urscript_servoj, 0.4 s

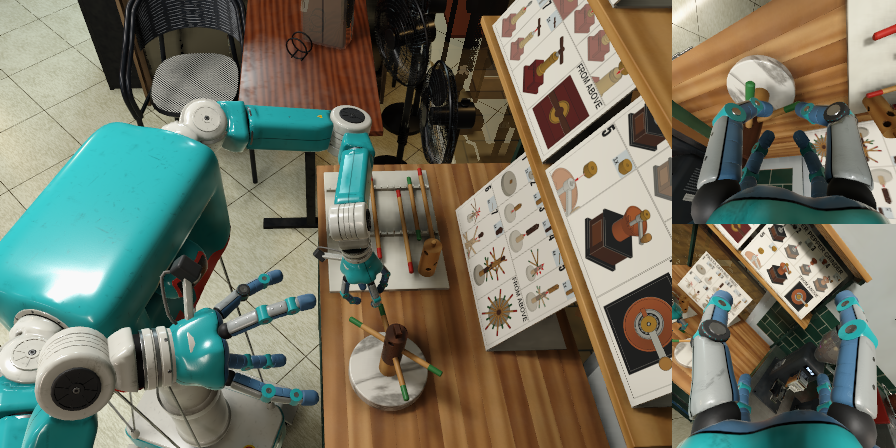R joints 80 74 -12 119 -94 72 -49, 422 -204 1489, 78 58 -24, 58 -81 -8, 126, tips 0 -73 123, 72 0 123, 0 72 123, -72 0 123. L joints 65 46 -57 115 67 -93 30, 446 145 1029, 26 -7 -96, -66 72 -23, 37, tips 0 25 123, 25 0 122, 0 -25 123, -25 0 123. Torso joints 526. Base. Camera 543 -461 2054, -17 59 -79, 95 31 2
servoj([1.3904, 1.2875, -0.2150, 2.0793, -1.6443, 1.2589, -0.8529]) # right
rq_move(0) # right
set_thumb([0.000, -0.073, 0.123]) # right
set_index([0.072, 0.000, 0.123]) # right
set_middle([0.000, 0.072, 0.123]) # right
set_ring([-0.072, 0.000, 0.123]) # right
servoj([1.1295, 0.8006, -0.9893, 2.0157, 1.1655, -1.6176, 0.5251]) # left
rq_move(180) # left
set_thumb([0.000, 0.025, 0.123]) # left
set_index([0.025, 0.000, 0.122]) # left
set_middle([0.000, -0.025, 0.123]) # left
set_ring([-0.025, 0.000, 0.123]) # left
set_torso([0.526])
set_base([0.000, 0.000, 0.0000])

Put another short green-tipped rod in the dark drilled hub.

servoj([1.0053, 0.9311, -0.9265, 2.1525, 1.0036, -1.5503, 0.7638]) # left
rq_move(179) # left
set_index([0.026, 0.000, 0.123]) # left
